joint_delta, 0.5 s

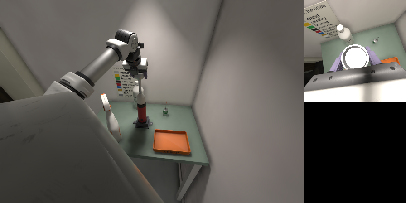R joints -110 110 65 87 82 80 -22, 565 512 1267, 47 35 -81, 61 -80 0, 62. Torso joints 670. Base. Head 46 35. Camera 231 63 1479, 57 59 -57, 72 -69 0

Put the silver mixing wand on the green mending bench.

R592516517499696683087492 T501 B500500500
